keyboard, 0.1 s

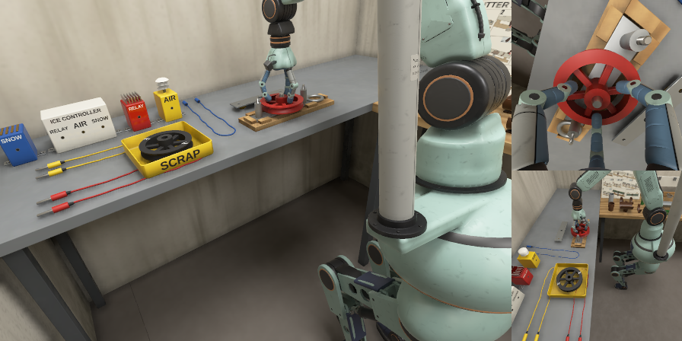R 60 314 938, 0 100 -1, -55 0 83, 65, tips 0 -41 147, 35 20 147, -35 20 147. Base. Camera 1180, -4 53 85, 100 8 0

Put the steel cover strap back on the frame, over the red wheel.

> a3 r11 w6 z20
